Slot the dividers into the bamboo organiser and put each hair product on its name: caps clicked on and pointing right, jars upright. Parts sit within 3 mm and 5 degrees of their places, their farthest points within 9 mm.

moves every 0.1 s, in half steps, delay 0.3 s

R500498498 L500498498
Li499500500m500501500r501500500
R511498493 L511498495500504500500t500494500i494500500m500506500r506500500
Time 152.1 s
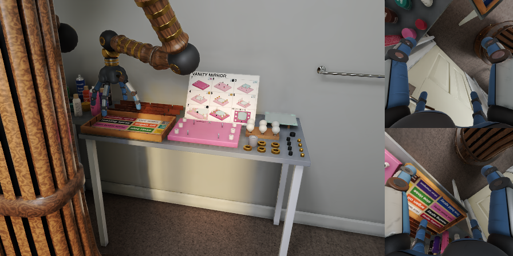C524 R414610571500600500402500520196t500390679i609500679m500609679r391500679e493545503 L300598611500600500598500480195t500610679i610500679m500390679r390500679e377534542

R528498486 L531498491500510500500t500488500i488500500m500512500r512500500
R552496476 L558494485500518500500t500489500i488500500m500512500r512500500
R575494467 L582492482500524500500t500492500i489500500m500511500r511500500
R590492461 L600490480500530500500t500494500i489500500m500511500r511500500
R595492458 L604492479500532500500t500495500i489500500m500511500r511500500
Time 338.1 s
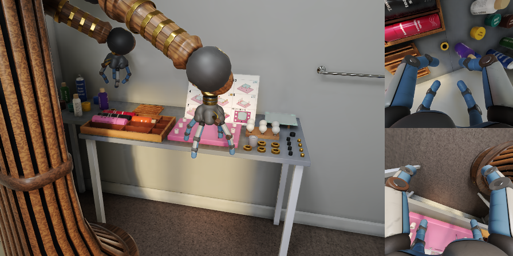C524 R519637528500600500416500554196t500390679i609500679m500609679r391500679e510537429 L386612681482595526406492466073t500546679i546500678m500454679r454500678e427539563

L420500569504508485500e463508601
L420502569504508485500e455506602
L422512569506508485500e447506599
L423526565505508483500e438510595
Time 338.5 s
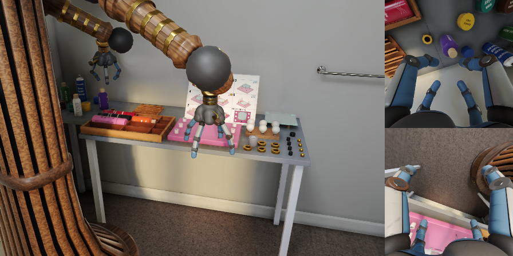C524 R519637528500600500416500554196t500390679i609500679m500609679r391500679e509537428 L369612697493596529404502472073t500546679i546500678m500454679r454500678e421541585

L434550555505510481500e434520581
L446570543507510481500e433528563
L466584526507510483500e441534538
L481588511506508485500e452536518
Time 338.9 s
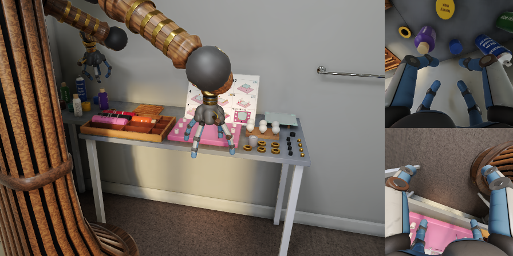C524 R519637528500600500416500554196t500390679i609500679m500609679r391500679e509537428 L352615713506595531403514478073t500546679i546500678m500454679r454500678e409543608

L494570501504506489500e467530507
L497548496503502493500e480520501
L502524498
hold
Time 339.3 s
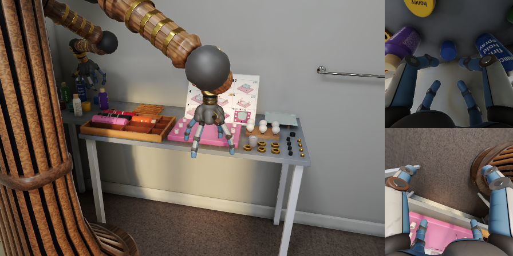C524 R519637528500600500416500554196t500390679i609500679m500609679r391500679e509537428 L345632720521592533405527486073t500546679i546500678m500454679r453500678e396549618

hold
hold
hold
hold
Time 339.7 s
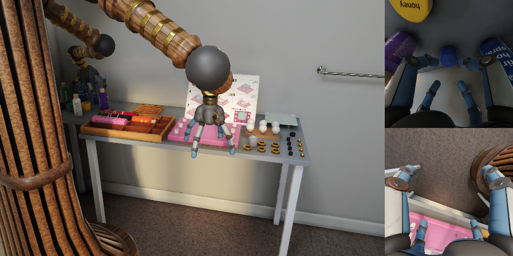C524 R519637528500600500416500554196t500390679i609500679m500609679r391500679e509537428 L345638720524591534405530488073t500546679i546500678m500454679r453500678e393552618

hold
hold
hold
L498502500
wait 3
L496518499
L495538497
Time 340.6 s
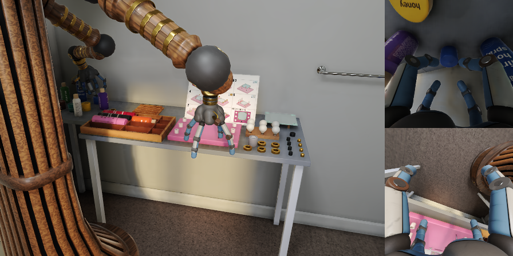C524 R519637528500600500416500554196t500390679i609500679m500609679r391500679e509537428 L345639720524591534405529487073t500546679i546500678m500454679r453500678e393552618

L495544497e486516500
L498542498e486512502
L496540501e486512500
L498534498t500498500i498500500m500502500r502500500e486512500
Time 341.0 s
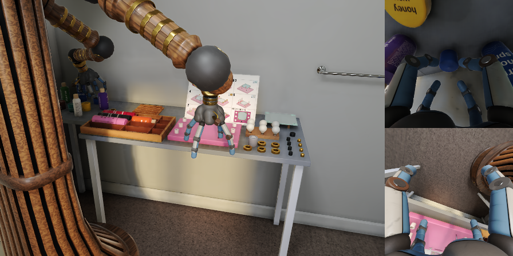C524 R519637528500600500416500554196t500390679i609500679m500609679r391500679e509537428 L345643720524591534405529487073t500546679i546500678m500454679r453500678e392554617

L498520498502502500500t500495500i496500500m500504500r504500500
hold
Lt500496500i496500500m500504500r504500500
Lt500496500i496500500m500504500r504500500
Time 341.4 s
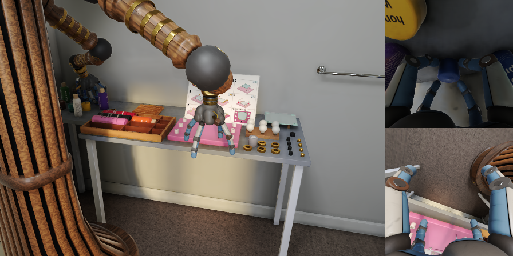C524 R519637528500600500416500554196t500390679i609500679m500609679r391500679e509537428 L345652720524591534405530488071t500545679i545500678m500454679r454500678e389557617

Lt500496500i496500500m500504500r504500500
Lt500496500i496500500m500504500r504500500
Lt500496500i496500500m500504500r504500500
Lt500501500i496500500m500499500r504500500
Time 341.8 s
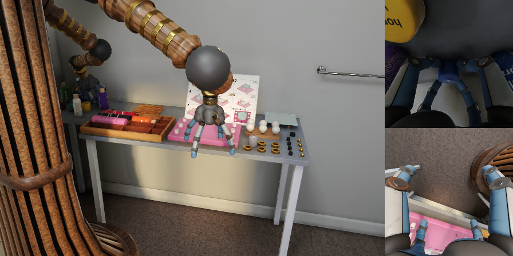C524 R519637528500600500416500554196t500390679i609500679m500609679r391500679e509537428 L344653720524591535405530489062t500540679i541500678m500459679r459500678e388557617

Lt500499500i499500500m500502500r501500500
Lt500492497i490500496m500512496r511500496
Lt500484493i479500490m500523490r521500490
Lt500481491i473500487m500528487r527500487
L498496500
L498480500m499525489
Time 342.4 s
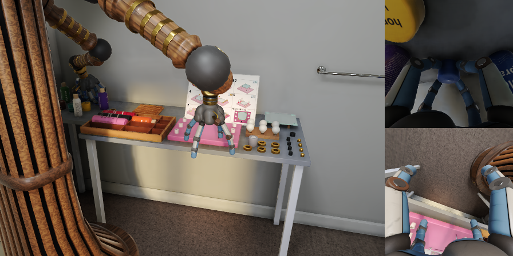C524 R519637528500600500416500554196t500390679i609500679m500609679r391500679e509537428 L344653720524591535405530489056t500537679i537500679m500461679r462500679e388557617

L498460500498498500500r524499489
L498434498498494500500e526470508
L498414500496490501500e534458511
L500402500494490501500e532454513
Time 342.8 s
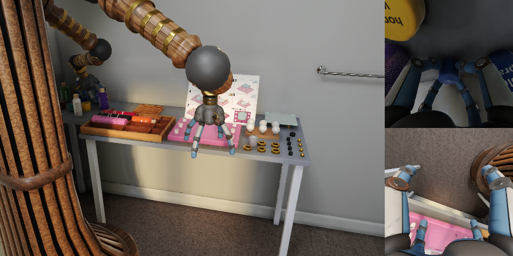C524 R519637528500600500416500554196t500390679i609500679m500609679r391500679e509537428 L345651720524591535405530489051t500535678i535500678m500464678r465500677e389557617

L498398500494488501500e532450513
L491396497494488501500e528450514
L483398493494488501500e525452514
L463410484494486501500e515458518
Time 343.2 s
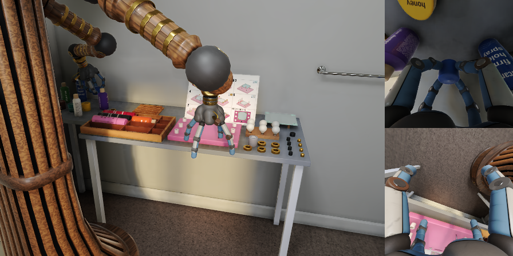C524 R519637528500600500416500554196t500390679i609500679m500609679r391500679e509537428 L345634719521592534406528482051t500535678i535500678m500464678r465500677e396549618

L445424474494484501500e505468519
L424450469494484501500e490482524
L409476476494486503500e473494533
L413490514494484503500e457492547
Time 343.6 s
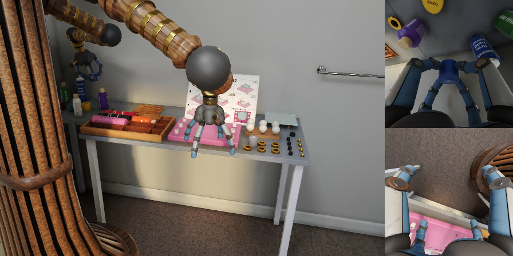C524 R519637528500600500416500554196t500390679i609500679m500609679r391500679e509537428 L341612718517593533408527471051t500535678i535500678m500464678r465500677e401539621

L429494554494484503500e448484559
L452496578496486503500e448480557
L470500580498488502500e453484546
L483506561498490502500e465488532
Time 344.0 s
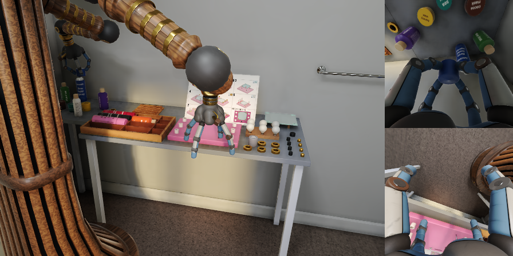C524 R519637528500600500416500554196t500390679i609500679m500609679r391500679e509537428 L324605715511594531412524460051t500535678i535500678m500464678r465500677e396536628

L489512536500492502500
L494508515
L498502502
Lt500482492i476501488m500524489r523498490
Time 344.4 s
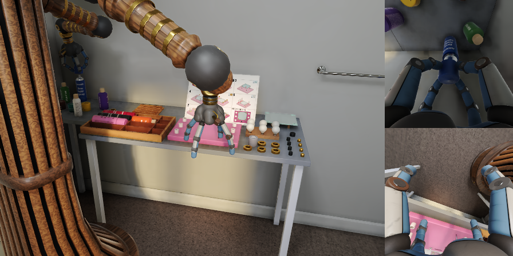C524 R519637528500600500416500554196t500390679i609500679m500609679r391500679e509537428 L316605730508596528416521451051t500535678i535500678m500464678r465500677e386532639

hold
hold
hold
hold
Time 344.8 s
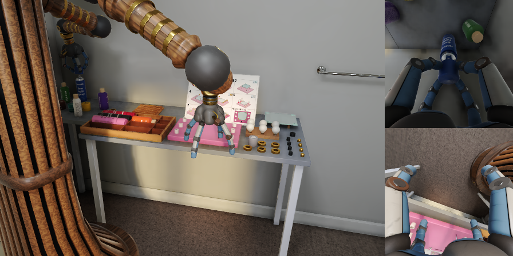C524 R519637528500600500416500554196t500390679i609500679m500609679r391500679e509537428 L315606733507595529416521449051t500535678i535500678m500464678r465500677e385533639

L495512495506500499500
L494524491510500496500
L494532491508500497500
L497534494
L498530498
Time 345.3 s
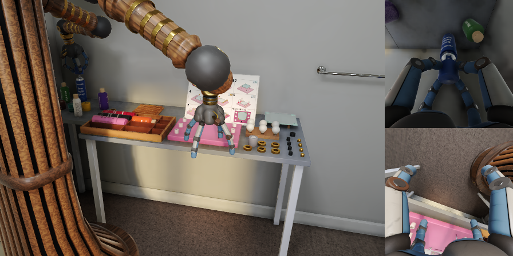C524 R519637528500600500416500554196t500390679i609500679m500609679r391500679e509537428 L315608732507595531416522450051t500534678i535500678m501464678r465500677e385534639

L498522500e498504498
L498520498
L498520498
L497524496
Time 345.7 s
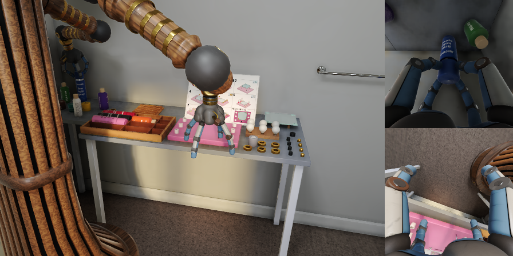C524 R519637528500600500416500554196t500390679i609500679m500609679r391500679e509537428 L315614731508594534417525451052t500535678i535500678m501464678r464500678e384538636

L496532499
L496532499i475500488m500526488r525501488
L498532498
hold
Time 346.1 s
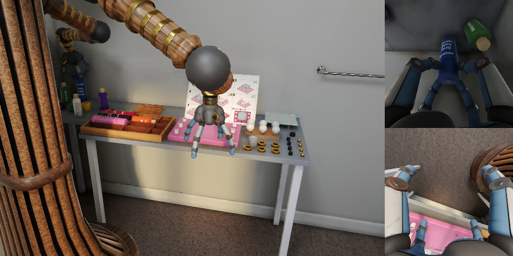C524 R519637528500600500416500554196t500390679i609500679m500609679r391500679e509537428 L315617732508593535417525451052t500535678i535500678m500463678r464499678e384539636

hold
L498512500
L498498500t500488495i481502492m501521492r519501493e505492503
L498496500t500495498i493500498m500507498r507500498e503492504
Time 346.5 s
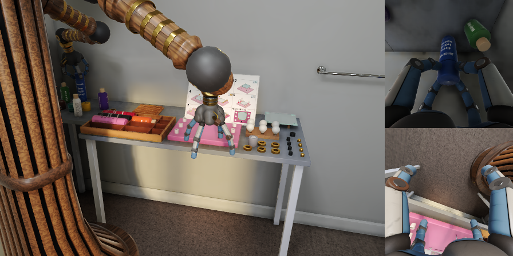C524 R519638528500600500416500554196t500390679i609500679m500609679r391500679e510537429 L315617731508593535417526451052t500534677i535498677m499462677r464499677e384539636

Lt500500499i500499499m499500500r500499500e502496500
Lt500500499i500499499m499499500r499499500
Lt500501499i501499499m500498499r499499499
Lt500501500i501500500m500498500r498500500
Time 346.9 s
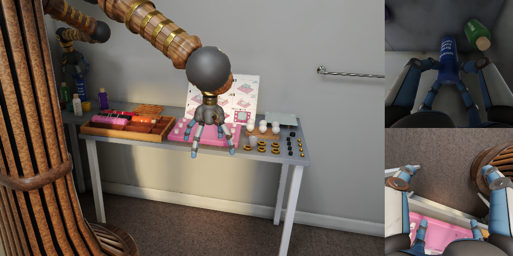C524 R519638528500600500416500554196t500390679i609500679m500609679r391500679e510537429 L315616732508594534417525451053t500535678i535499678m500462678r464500677e384538637

Lt500502500i502500500m500498500r497500500
hold
Lm499500500r500499500
Lt500503500i502501500m500500501r500500501
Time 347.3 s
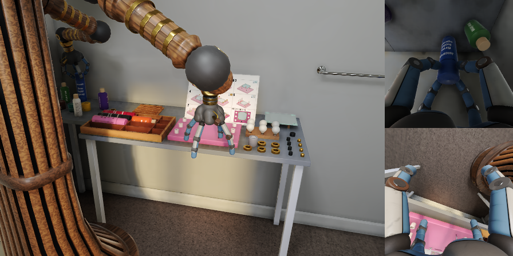C524 R519637528500600500416500555196t500390679i609500679m500609679r391500679e509537428 L315616731508594534417525451058t500537678i538498678m500459678r461500677e384538636

Lt500504501i503501501m500499501r499500501
L498498498r498501501
L498496498i502501501
hold
L498498500t500501500
Lt500498500i497500500m501503500r502500500
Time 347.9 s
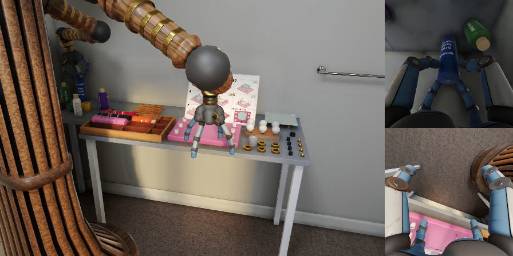C524 R519637528500600500416500554196t500390679i609500679m500609679r391500679e509537428 L315616731508594534417525451064t500542678i541499679m499458679r459499678e384538637

Lt500495500i495500500m501505500r504500500
L498500498i495500500m500505500
Lt500495500i495500500m500505500r504500500
Lt500495500i498500500m499500500r504500500
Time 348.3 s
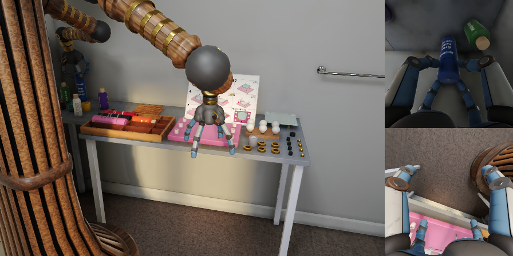C524 R519637528500600500416500554196t500390679i609500679m500609679r391500679e509537428 L315616732508594534417525451064t500542679i542500679m500458679r458500678e384538637

Lt500501500i500500499r504500501
Lt500497498i493500497m500507497r504500498
Lt500489495i482500492m500519492r515500493
Lt500482492i473500488m500527488r524500488
Lt500481492i472500487m500528487r526500488
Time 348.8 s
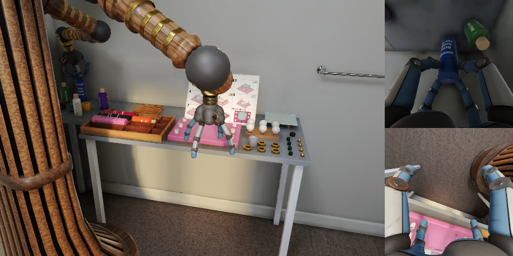C524 R519637528500600500416500554196t500390679i609500679m500609679r391500679e509537428 L315616732508594534417525451057t500537679i538500679m500461679r463500679e384538637

Lr525499488
Li473501487m501527487
hold
hold
